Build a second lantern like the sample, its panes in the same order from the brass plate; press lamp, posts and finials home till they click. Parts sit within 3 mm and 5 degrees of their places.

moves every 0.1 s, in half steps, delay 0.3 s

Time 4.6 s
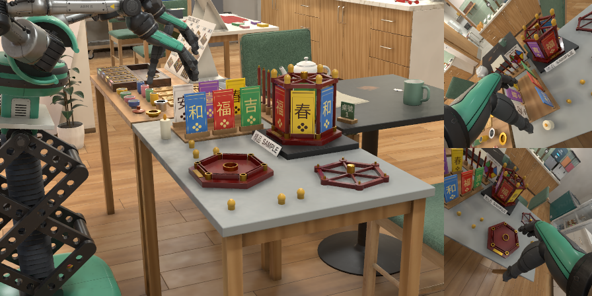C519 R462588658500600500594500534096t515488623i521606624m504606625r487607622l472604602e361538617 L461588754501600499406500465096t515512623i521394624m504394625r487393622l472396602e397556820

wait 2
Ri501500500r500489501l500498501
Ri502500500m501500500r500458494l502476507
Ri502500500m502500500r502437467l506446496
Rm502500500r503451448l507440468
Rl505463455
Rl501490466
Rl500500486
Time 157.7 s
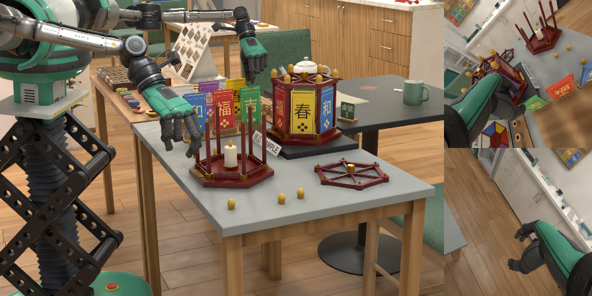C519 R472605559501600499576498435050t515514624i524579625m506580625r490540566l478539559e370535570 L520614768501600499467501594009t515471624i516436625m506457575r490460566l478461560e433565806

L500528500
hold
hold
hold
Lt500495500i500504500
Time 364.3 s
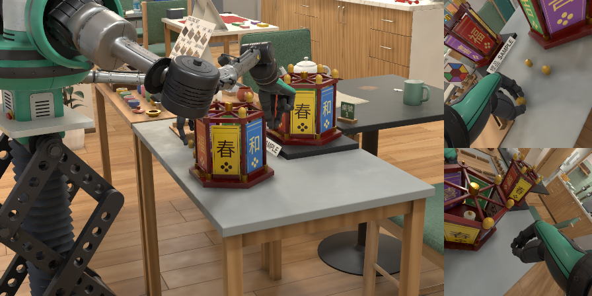C519 R526614629499600500553501585000t515542624i524550625m506550625r490541560l478541555e480566531 L470655730501600500401501516016t515471625i524440625m506441626r490460566l479461559e367591714

Li499505499m500504499r500500497l501499498
Lr500500497l500500498
Lr500500497l500500498
Lt501492498r500500497l500500498
Lr500499497l500499498
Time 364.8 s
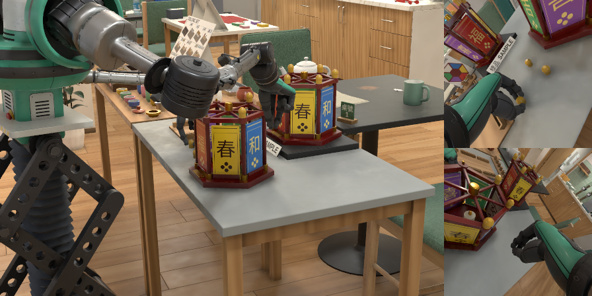C519 R526614629499600500553501585000t515542624i524550625m506550625r490541560l478541555e480566531 L470655730501600500401501516014t515469624i524440625m506440625r490460562l479460556e367591714

L500496500t501491498l500499498
L500480500i499505498m500504498r500499498l500499498
L500462500r500499498l500499498
L501444496
L506434489t500490497r499499499
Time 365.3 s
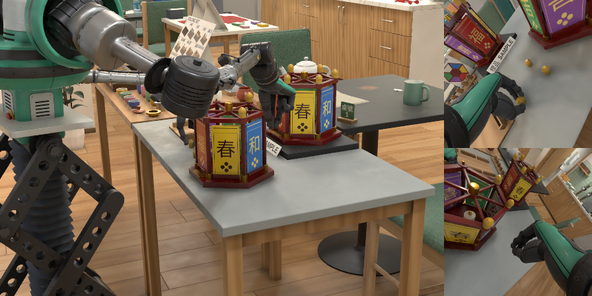C519 R526614629499600500553501585000t515542624i524550625m506550625r490541560l478541555e480566531 L470655730500600500401500516014t515469624i524440626m506440625r490459558l478459553e367591714

L516422473
L524414456r500499499
L531412441t501489497i499506498
L536412434
L539414428
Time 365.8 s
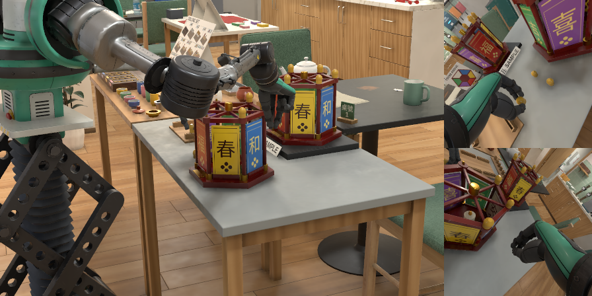C519 R526614629499600500553501585000t515542624i524550625m506550625r490541560l478541555e480566531 L472639727501600500401501516013t515469624i523441625m506440625r490458556l478458551e365588717

L540416427e545488503
L541420422
L541422422
L541426420
L541432422
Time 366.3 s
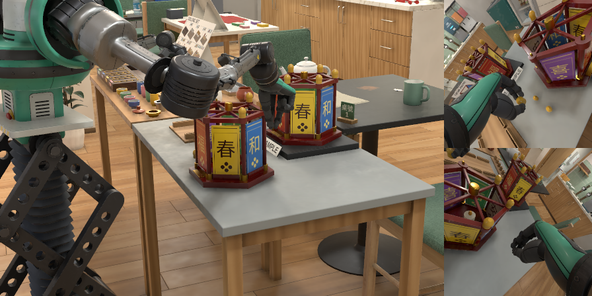C519 R526614629499600500553501585000t515542624i524550625m506550625r490541560l478541555e480566531 L479620711501600500401501516013t515469624i523441625m506440625r490457556l478458551e373585718

L537446429
L531464441
L517492463
L507512484
L500518497
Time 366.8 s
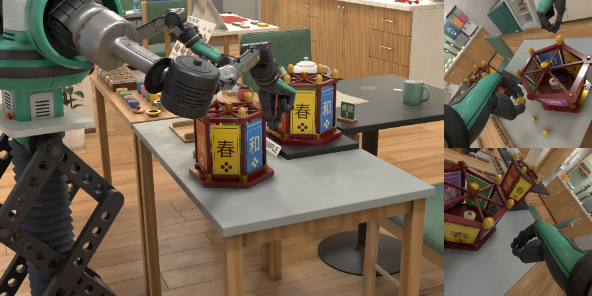C519 R526614629499600500553501585000t515542624i524550625m506550625r490541560l478541555e480566531 L490602690500600500401500516013t515469624i523441625m506440625r490457556l478458551e388583715

hold
hold
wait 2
L496498499
L493500499
hold
